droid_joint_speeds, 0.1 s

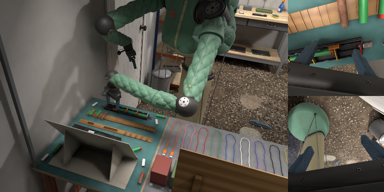R joints 83 -17 146 138 -50 -50 -121, 226 -394 86, -29 0 -96, -18 -98 6, 110. L joints 45 30 -78 106 50 -89 86, 610 13 62, 0 0 -100, 25 -97 0, 80. Torso joints 917. Base. Camera 1153 1152 1004, -47 -68 -57, -84 53 6

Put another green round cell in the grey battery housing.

[0.01, 0.00, -0.01, 0.03, 0.00, -0.02, -0.01, 0.00, 0.35, -0.17, -0.22, -0.37, 0.22, 0.21, -1.60, 0.27, -0.010, 0.000, 0.000, 0.00]
